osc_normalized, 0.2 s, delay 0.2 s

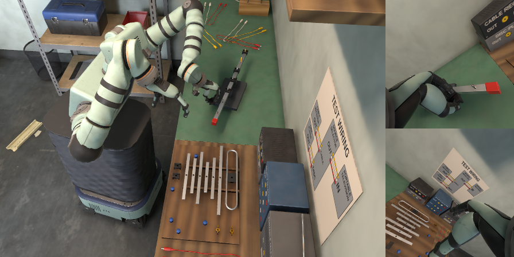R 483 -265 455, 0 0 -100, 100 0 0, 81, tips 13 -10 103, 18 89 104, 3 90 105. L 515 119 141, 1 -1 -100, -79 -61 0, 17, tips 12 -24 104, 18 -52 105, 3 -54 104. Base. Camera 750 -877 1134, -20 62 -76, 95 30 -1

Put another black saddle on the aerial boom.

[0.001, 0.002, 0.000, 0.000, 0.000, 0.000, -1.00, 0.000, 0.000, 0.000, 0.000, 0.000, 0.000, 0.000, 0.000, 0.000, 0.045, 0.291, -0.002, -0.001, 0.004, 0.170, 0.95, 0.000, 0.000, 0.000, 0.000, 0.000, 0.000, 0.000, 0.000, 0.000, 0.000, 0.000, 0.000]
